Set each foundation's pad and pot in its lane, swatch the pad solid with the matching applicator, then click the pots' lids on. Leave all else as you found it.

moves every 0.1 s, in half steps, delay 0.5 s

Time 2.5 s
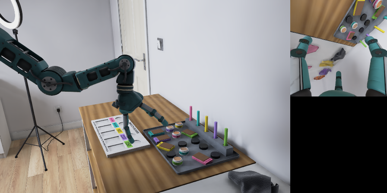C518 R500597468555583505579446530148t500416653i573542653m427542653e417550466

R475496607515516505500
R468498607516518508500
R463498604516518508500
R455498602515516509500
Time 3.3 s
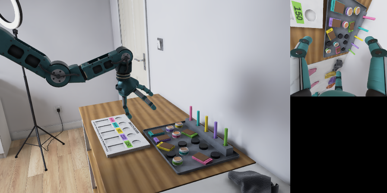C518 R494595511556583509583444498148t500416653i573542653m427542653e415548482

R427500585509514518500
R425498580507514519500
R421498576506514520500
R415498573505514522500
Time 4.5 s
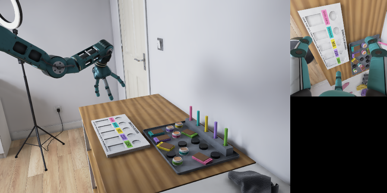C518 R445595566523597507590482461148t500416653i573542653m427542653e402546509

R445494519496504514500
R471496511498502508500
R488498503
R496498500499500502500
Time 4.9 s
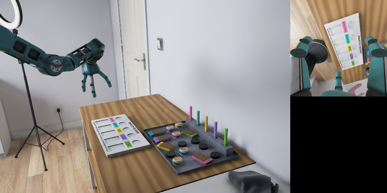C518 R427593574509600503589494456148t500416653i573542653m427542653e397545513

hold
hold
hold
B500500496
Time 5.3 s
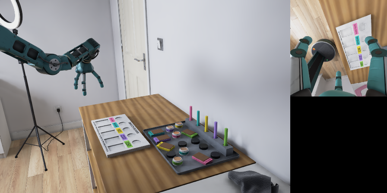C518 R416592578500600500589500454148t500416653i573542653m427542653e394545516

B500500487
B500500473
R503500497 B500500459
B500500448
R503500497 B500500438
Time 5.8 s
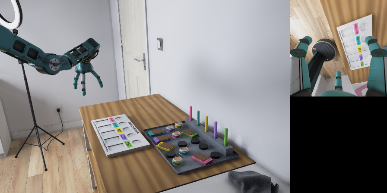C518 R416592578500600500589500454148t500416653i573542653m427542653e394545516

R503500499 B500500431
B500500425
R501500498500502500500 B500500423
B500500422
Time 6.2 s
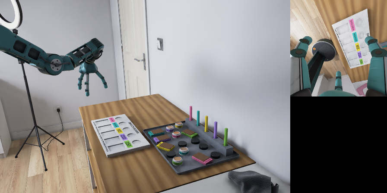C518 R425592572500600500585500448148t500416653i573542653m427542653e398545513

B500500424
B500500429
B500500436
B500500445
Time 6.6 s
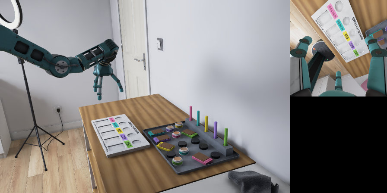C518 R451592550500600500571500430148t500416653i573542653m427542653e413544496

B500500456
R498500504 B500500468
B500500482
R498500504 B502500496
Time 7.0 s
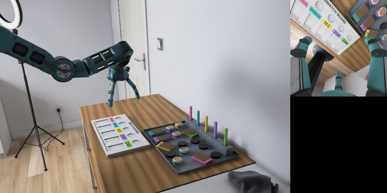C518 R470592523500600500554500416148t500416653i573542653m427542653e421545479

R498500504500498500500 B512500511
B527501525
B541501538
R514506504 B552502547
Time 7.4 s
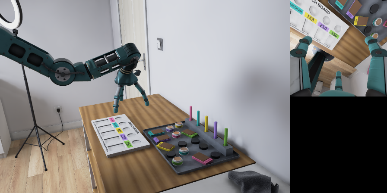C518 R478592508500600500544500410148t500416653i573542653m427542653e424545472

R511506505 B558503552
B559503554
R497500503 B553502548
B543502539
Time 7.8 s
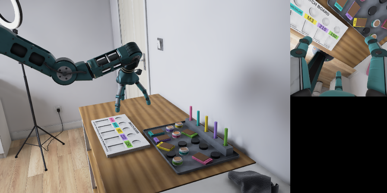C518 R481591514500600500548500412148t500416653i573542653m427542653e432545477

R493496497 B529501527
R494494495501500498500 B515501513
R497496492
hold
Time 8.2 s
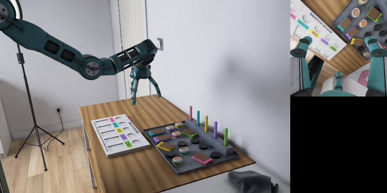C518 R494593536499600500559500419148t500416653i573542653m427542653e446544491

R495496496
hold
hold
hold
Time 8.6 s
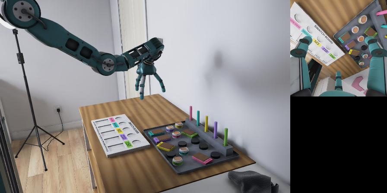C518 R499593551500600500566500425148t500416653i573542653m427542653e456544502

hold
hold
R499506488500506500500t500502500i499499500m501499500 B500500500
R502518477500512500500t500507500i494497500m506497500
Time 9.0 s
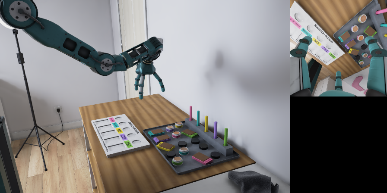C518 R498592550500600500565500424148t500416653i573542653m427542653e456545501

R506538459500520500500t500512500i490494500m510494500
R508552444500530500500t500511500i490494500m510494500
R509560434500536500500t500508500i491495500m509495500
R509560429500538500500t500505500i491495500m509495500
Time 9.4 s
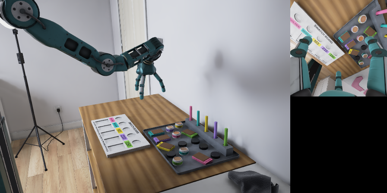C518 R499592550500600500566500424148t500416653i573542653m427542653e456545501

R507560428500536500500t500505500i491495500m509495500
R509562429501536498500t500506500i491495500m509495500
R510564430501538498500t500507500i491495500m509495500
R510564430498538499500t500508500i491495500m509495500
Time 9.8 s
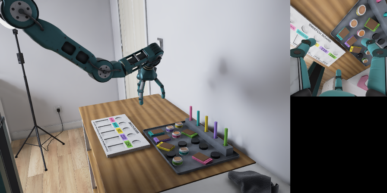C518 R500599542500600500554500416129t500427653i563537653m437537653e453551495

R508562431498536499500t500508500i496498500m504498500
R506562434500536500500t500508500i496498500m504498500
R506562439500534500500t500508500
R507558448500530500500t500503500i490494499m510494499
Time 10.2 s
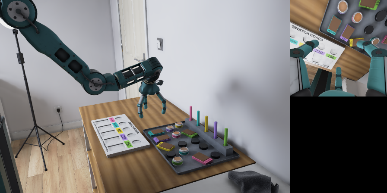C518 R502612527500600500529500404109t500434653i553531653m447531653e446560484

R504548462498524499500t500498500i499499500m501499500
R505536476499516497500t500502500
R503522488
R500510496500502500500
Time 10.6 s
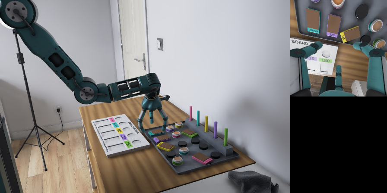C518 R504628511500600500499500400090t500445653i545526653m455526653e440566475

hold
R500500500
hold
hold
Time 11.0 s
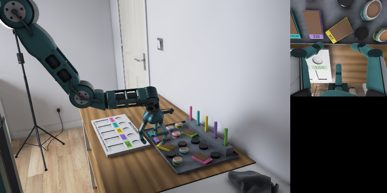C518 R505637504500600500483500401084t500448653i543525653m457525653e438567473

R500506500
R500514500
R500522500
R502530501
R502534501
R502532501
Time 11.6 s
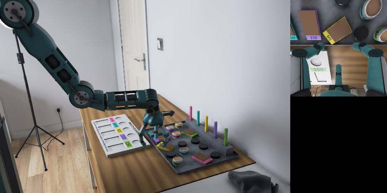C518 R505638504500600500483500401084t500450653i543525653m457525653e438567473

R500522500
R498510499
R496504498
R493504497
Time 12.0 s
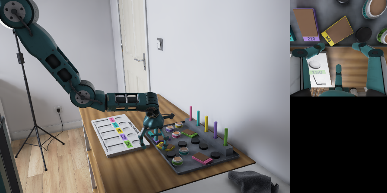C518 R505643504500600500483500401084t500450653i543525653m457525653e441566473

R487502494
R479502493
R474502490
R468502488
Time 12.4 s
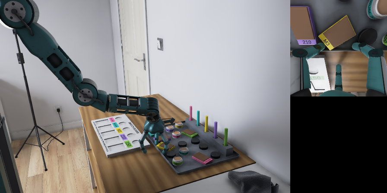C518 R505647504500600500483500401084t500450653i543525653m457525653e441566473

R469504490t500501499i499499499
R478502494
R490502498t500502499i498499499
R502500501i498499500
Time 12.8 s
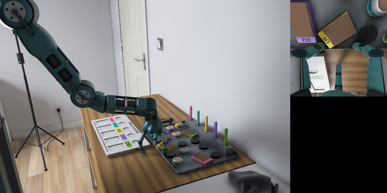C518 R504647503501600500483500401085t500449653i545526653m457525653e439567473

R509494504t500502500
R511486505
R507480503t500500501
R504478502
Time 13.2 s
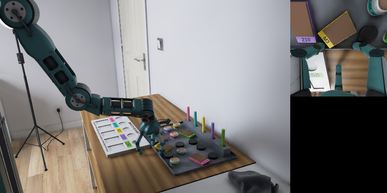C518 R500647502501600500483500401086t500449652i545526652m457525653e435569472

R500484500t500499500i501500500
R500490500
hold
hold
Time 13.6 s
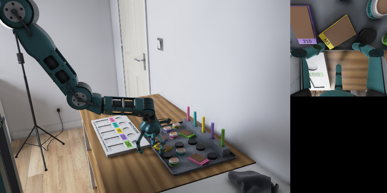C518 R501645502500600500483500401083t500451652i543525652m457525653e436568472

hold
hold
hold
hold
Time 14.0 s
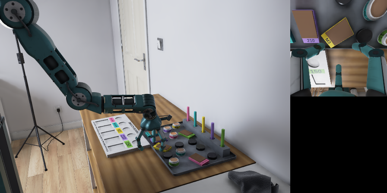C518 R502642502500600500483500401084t500450652i543525652m457525653e436569472

hold
hold
hold
hold
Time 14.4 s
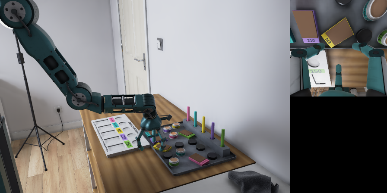C518 R502642502500600500483500401084t500450652i543525652m457525653e436569472

hold
hold
R501490498500504500500t500504500i497498500m503498499
R504480495500510500500t500510500i492495500m508495499
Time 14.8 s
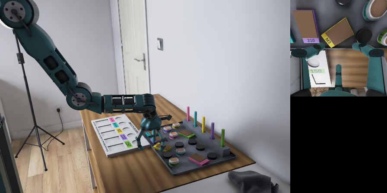C518 R502642502500600500483500401084t500450652i543525652m457525653e436569472

R511472485500522500500t500512500i490494500m510494500
R519466473500532500500t500511500i490494500m510494500
R528466464500536500500t500507499i491495499m509495499
R532470460500538500500t500501500i499500500m501499500
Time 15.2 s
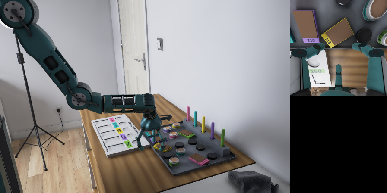C518 R502641502500600500482500402083t500450652i543525652m457525653e436569472

R535474459500540500500t500503499i497498499m504498499
R534476456500540500500t500513497i485491495m515491495
R534476456498538499500t500501501i499500501m500500501
R534478456498538499500t500497501
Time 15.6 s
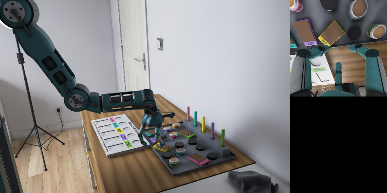C518 R505636499500600500466500406059t500463652i533519652m467519652e434569471

R534480456500540500500t500493502
R534480456500540500500
R532480460500536500500
R529484465498530499500
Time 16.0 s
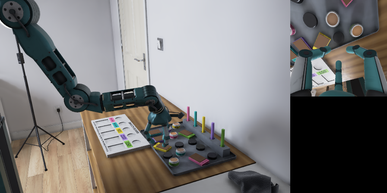C518 R512630489500600500441500420040t500471650i524514650m476514650e435569468

R522488473498524499500
R516490481500518500500
R508494488500510500500
R503498493498504499500
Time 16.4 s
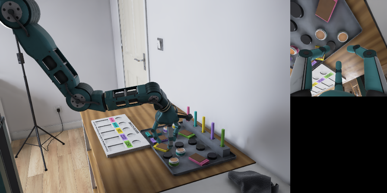C518 R520625479500600500418500442054t500465653i530517653m469518653e439567466

R501500498498502499500
R500500500
hold
hold
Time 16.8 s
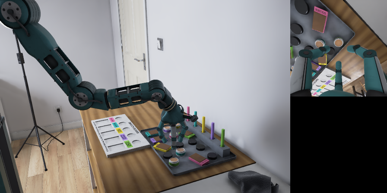C518 R523623475500600500411500454054t500465653i530517653m469518653e442566465

R500504500
R500518500e500518500
R500534500e500536500
R499546502e500546500
R500550500e500544500
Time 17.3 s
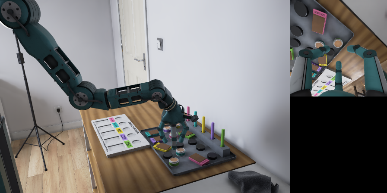C518 R523623474500600499411500455054t500465653i530517653m469518653e442566465

R500550500e500542500
R500540500e500542500
R500524500e500536500
hold
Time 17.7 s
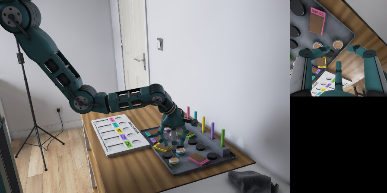C518 R523630474500600500411500455054t500465653i530517653m469518653e442572465

hold
hold
hold
hold
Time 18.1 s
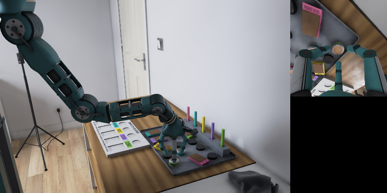C518 R523638474500600500411500455054t500465653i530517653m469518653e442581465

R500506500
R499512502
R499520502
R499526502502500501500
R500526500
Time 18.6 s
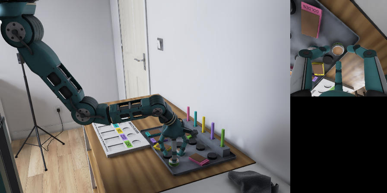C518 R523638474500600500411500455054t500465653i530517653m469518653e442581465

R501520498
R500512500
R500506500
hold
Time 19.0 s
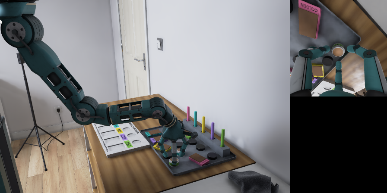C518 R523642475500600500411500455054t500465653i530517653m469518653e442581465

hold
hold
Rt500505500i495497500m505497500
hold
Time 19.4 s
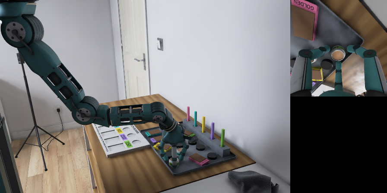C518 R523645475500600500411500455054t500465653i530517653m469518653e442581465

Rt500505500i495497500m505497500
Rt500505500i495497500m505497500
Rt500505500i495497500m505497500
Rt500505500i495497500m505497500
Rt500502499i497498498m503498498
Rt500506497i492495496m509495496
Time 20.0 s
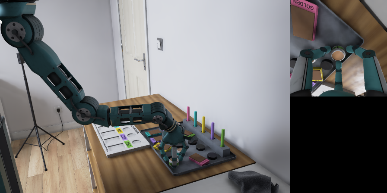C518 R523645474500600500411500455045t500469653i526515653m473515653e442581465

Rt500510496i487492494m514492494
Rt500512495i486492493m515491493
R497492503500498500500i486492494
R495480506500496500500
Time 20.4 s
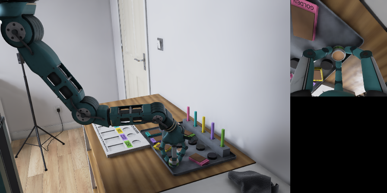C518 R523645474500600500411500455039t500472653i523513653m476514654e442581465

R478470523500488500500t500508497i491495496m510494496
R456468548500478500500
R437472570500470500500i490494496
R428478579500466500500t500510497i488493495m512493495
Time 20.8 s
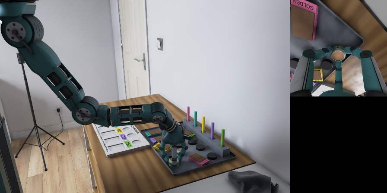C518 R523645475500600500411500455036t500473652i522513652m477513652e442581465

R425486582500466500500t500511496i487492494m513492494
R426490583500466500500m514491494
R426492583501466503500
R427494581501466503500
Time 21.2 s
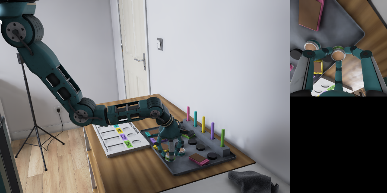C518 R519640480500600500415500447037t500473652i522513652m477513652e438583467

R429498577502468501500i487492494
R434504571502472501500
R447510557502478501500
R463518542499484502500
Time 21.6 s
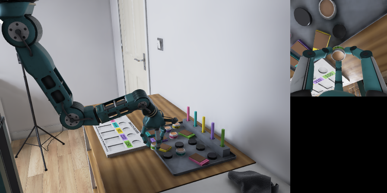C518 R503636497501600500431500428037t500473652i522513652m477513652e427587470

R479518526500490500500
R492512512
R497506503
R500504500502500501500
